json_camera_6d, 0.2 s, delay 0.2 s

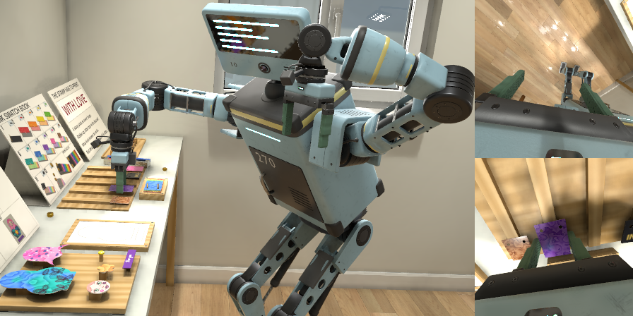R -372 90 1552, -7 96 27, -8 -28 96, 53. L 149 -50 1082, -7 96 28, -56 -27 78, 110. Base. Camera 1378, 7 -96 -28
{"right": {"position": [-0.372, 0.090, 1.552], "rotation": [-0.994, -0.047, -0.095, -0.078, -0.279, 0.957], "gripper": 0.053}, "left": {"position": [0.149, -0.050, 1.082], "rotation": [-0.823, 0.104, -0.558, -0.564, -0.269, 0.781], "gripper": 0.110}, "base": [0.000, 0.000, 0.000]}

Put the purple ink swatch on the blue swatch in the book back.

{"right": {"position": [-0.347, 0.058, 1.548], "rotation": [-0.835, 0.094, -0.542, -0.545, -0.265, 0.795], "gripper": 0.049}, "left": {"position": [0.149, -0.050, 1.082], "rotation": [-0.823, 0.104, -0.558, -0.564, -0.269, 0.781], "gripper": 0.110}, "base": [0.000, 0.000, 0.000]}
